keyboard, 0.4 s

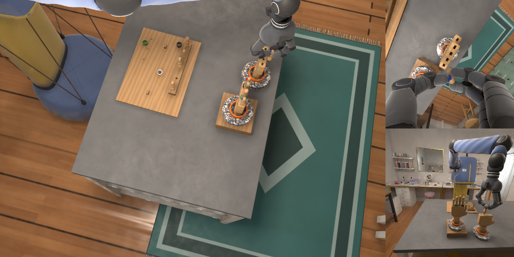R 286 1085 603, 6 100 -5, 97 -5 24, 1, tips 0 -14 158, 15 10 160, -15 10 160. Base. Camera 2147, 1 96 29, 100 -1 0

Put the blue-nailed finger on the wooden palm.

> a14 f6 s3 i2 e1 x1
